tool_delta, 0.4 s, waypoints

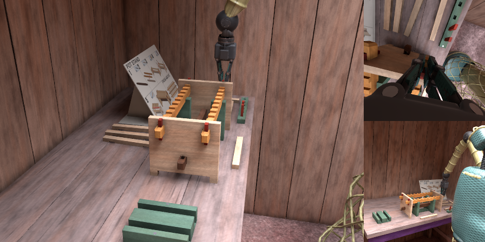R 172 415 1377, 0 100 0, 98 0 -22, 9. Base. Camera 621, 0 40 92, 100 0 0

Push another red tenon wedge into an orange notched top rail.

R500500501500499500521
